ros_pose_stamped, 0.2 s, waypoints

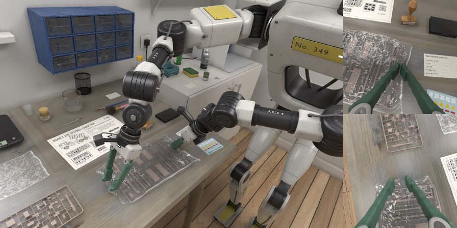R 793 -303 35, 37 -3 -93, -7 -100 1, 31. L 489 -295 27, 0 -53 -85, -100 0 0, 1. Camera 1053 112 630, -65 -52 -55, -68 72 12
right_pose: {position: {x: 0.7929, y: -0.3029, z: 0.0348}, orientation: {x: 0.981, y: -0.033, z: 0.190, w: 0.010}}
right_gripper: {position: 0.0306}
left_pose: {position: {x: 0.4885, y: -0.2948, z: 0.0267}, orientation: {x: 0.680, y: -0.679, z: 0.194, w: 0.196}}
left_gripper: {position: 0.0013}

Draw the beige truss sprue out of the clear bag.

right_pose: {position: {x: 0.7931, y: -0.3030, z: 0.0349}, orientation: {x: 0.981, y: -0.033, z: 0.190, w: 0.010}}
left_pose: {position: {x: 0.4886, y: -0.2947, z: 0.0264}, orientation: {x: 0.680, y: -0.679, z: 0.194, w: 0.196}}
left_gripper: {position: 0.0000}
